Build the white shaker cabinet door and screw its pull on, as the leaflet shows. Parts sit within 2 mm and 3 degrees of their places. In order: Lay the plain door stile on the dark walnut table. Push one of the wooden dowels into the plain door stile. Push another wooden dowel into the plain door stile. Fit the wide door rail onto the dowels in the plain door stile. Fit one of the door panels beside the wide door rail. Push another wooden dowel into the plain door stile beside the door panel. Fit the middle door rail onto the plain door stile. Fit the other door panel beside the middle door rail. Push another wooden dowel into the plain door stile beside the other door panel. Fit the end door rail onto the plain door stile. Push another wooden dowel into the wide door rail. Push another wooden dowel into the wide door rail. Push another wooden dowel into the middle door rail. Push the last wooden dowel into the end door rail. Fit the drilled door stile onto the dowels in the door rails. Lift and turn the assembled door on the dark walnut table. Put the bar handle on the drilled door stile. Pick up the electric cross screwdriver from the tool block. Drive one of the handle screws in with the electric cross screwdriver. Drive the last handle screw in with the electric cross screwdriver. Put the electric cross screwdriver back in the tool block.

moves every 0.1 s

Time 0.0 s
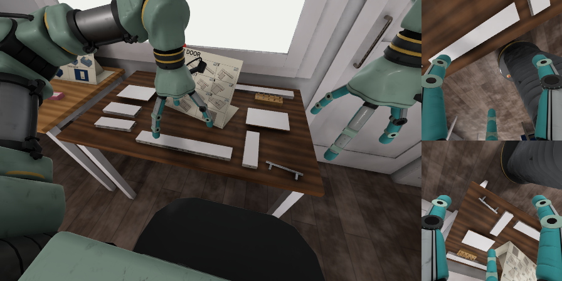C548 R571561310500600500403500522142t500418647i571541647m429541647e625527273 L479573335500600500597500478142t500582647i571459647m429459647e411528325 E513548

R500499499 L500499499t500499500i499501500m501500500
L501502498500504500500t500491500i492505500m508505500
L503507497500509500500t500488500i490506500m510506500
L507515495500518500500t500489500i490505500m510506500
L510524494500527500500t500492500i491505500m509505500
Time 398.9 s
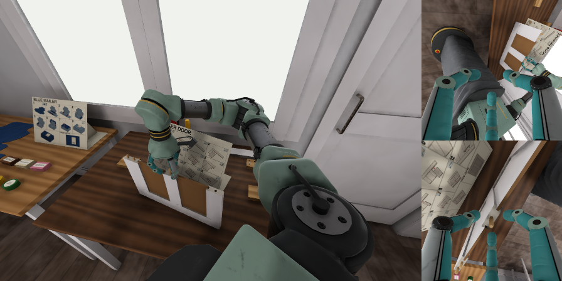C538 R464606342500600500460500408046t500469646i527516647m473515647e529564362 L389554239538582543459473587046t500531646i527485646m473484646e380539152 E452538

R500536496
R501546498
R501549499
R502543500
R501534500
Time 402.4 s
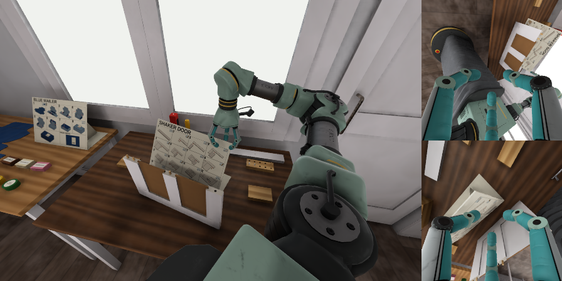C538 R513595368499600499477499403046t500469646i527516647m473516647e579554350 L389554239538582543459473587046t500531646i527485646m473484646e379539153 E452538

R582499542501491499500
R582499542500491499500
R582499541500492499500
R582499541501492500500
R582499541501492500500e518501484
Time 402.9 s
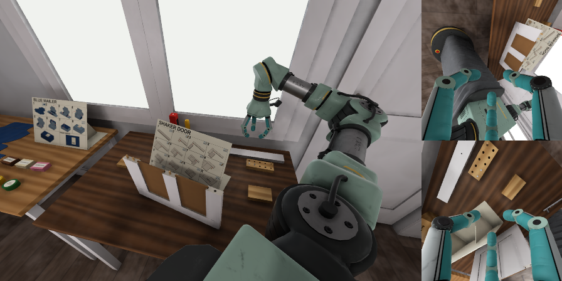C538 R545596385500600499488499401046t500469646i527516647m473516647e595554338 L389554239538582543459473587046t500531646i527485646m473484646e379539153 E452538

R582499541501491500500
R582499541501491499500
R579502540501491499500
R570518535501493499500
R557535528501494499500
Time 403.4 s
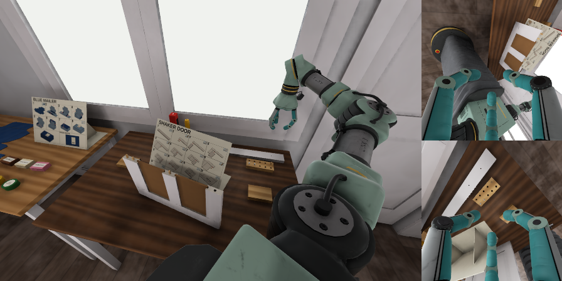C538 R578598402499600499500499400046t500469646i527516647m473516647e597553336 L389553239538582543459473587046t500531646i527485646m473484646e379539153 E452538

R537545518
R519543509
R506530503
hold
hold
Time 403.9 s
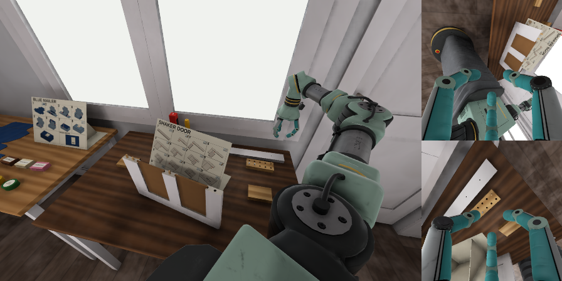C538 R585611406500600500503500400046t500469646i527516647m473516647e596554337 L389554239538582543459473587046t500531646i527485646m473484646e379539153 E452538

hold
hold
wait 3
R499498498
R498498497
hold
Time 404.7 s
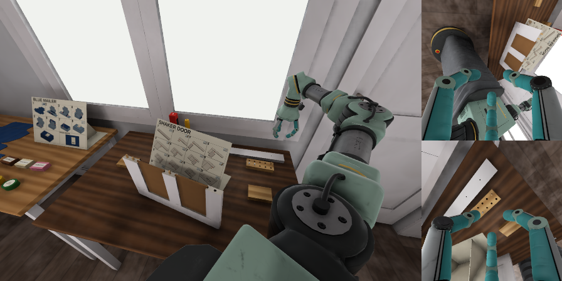C538 R585612406500600500503500400046t500469646i527516647m473516647e597554336 L389554239538582543459473587046t500531646i527485646m473484646e379539153 E452538

hold
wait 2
R501499499 L500501498
R500504499e498508502 L500505498e499507502
R500510499e498515502 L500512498e499514502
R500519498e498524502 L501519498e499522503
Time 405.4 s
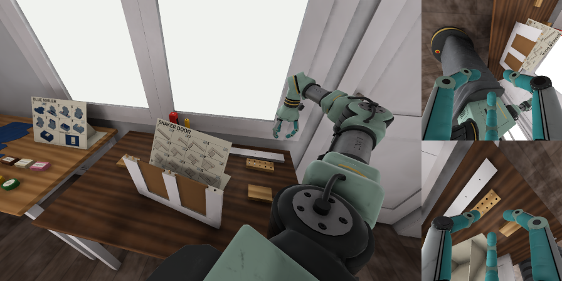C538 R585612406500600500503500400046t500469646i527516647m473516647e597555336 L389554239538582543459473587046t500531646i527485646m473484646e379540153 E452538

R500526498e499530501 L501526499e499529502
R500532498e499533501 L500533499e499533501
R500536499e499533501 L500537499e499535500
R500532499e499530501 L500533498e499532500
R500528499e498527501 L500528498e500528500
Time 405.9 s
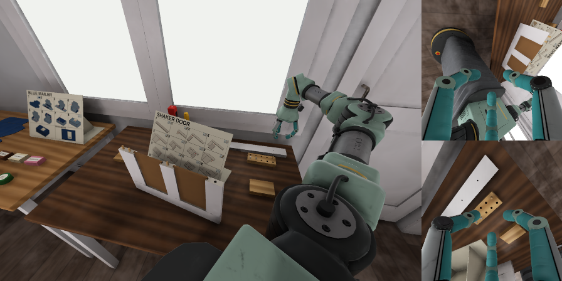C538 R585613406500600500502500400046t500469646i527516647m473516647e597555336 L389555239538582543459473587046t500531646i527485646m473484646e379540153 E452538

R500525498e499527501 L500526498e500527501
R500527498e499529501 L500528498e500529501
R501528498e499531501 L500529498e499531502
R500528499e498530502 L500529498e499530502
R500527499e498529502 L500528499e499528501
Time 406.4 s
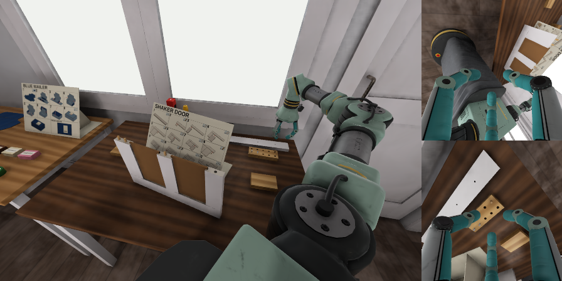C538 R585613406500600500503500400046t500469646i527516647m473516647e597555336 L389555239538582543459473587046t500531646i527485646m473484646e379540153 E452538

R500524499e498526502 L500525499e500525501
R500524499e499527501 L500525498e500526501
R500526498e499528501 L500527498e500528501
R500529498e499531501 L501529498e499531501
R500526498e499529501 L501527499e499528502
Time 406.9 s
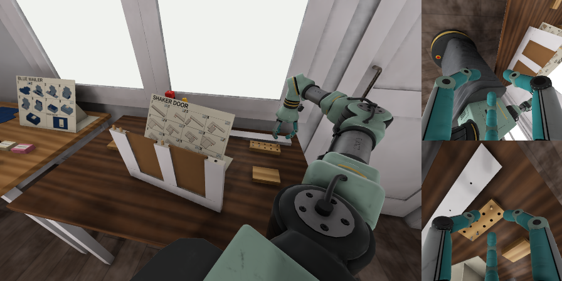C538 R585613406500600500503500400046t500469646i527516647m473516647e597555336 L389555239538582543459473587046t500531646i527485646m473484646e379540153 E452538

R500522499e498527502 L500522499e499525502
R500515499e498523502 L500516498e499520503
L500509498
hold
hold
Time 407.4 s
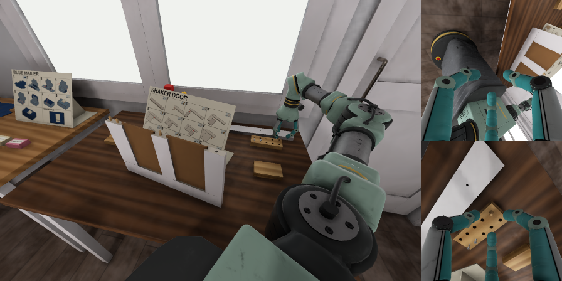C538 R585612406500600500503500400046t500469646i527516647m473516647e597555336 L389554239538582543459473587046t500531646i527485646m473484646e379540153 E452538

hold
Ri499499500m501499500
Rt500509500i492495500m508495500
Rt500511500i489494500m511494500
Rt500512500i489494500m511494500
Rt500502499i496498498m504498498
